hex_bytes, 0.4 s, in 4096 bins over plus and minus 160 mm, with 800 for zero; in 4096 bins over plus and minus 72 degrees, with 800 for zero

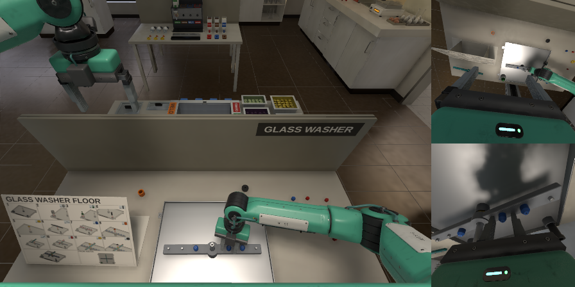R 49 784 193, -9 94 -33, 97 0 -26, 35. L -247 284 371, 0 100 0, 100 0 0, 110. Base. Head 0 48. Camera 867, 0 75 67, 100 0 0

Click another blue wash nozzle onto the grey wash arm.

76E93465D8087FE81BA1D8017FA802800800800000800800800800800
